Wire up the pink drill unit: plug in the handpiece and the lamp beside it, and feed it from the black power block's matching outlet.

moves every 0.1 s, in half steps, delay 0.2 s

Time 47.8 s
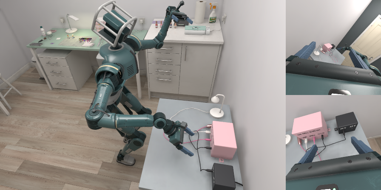C540 R548701388572567483477500403110e433659400 L565617575531507405410469468110e521683638

done
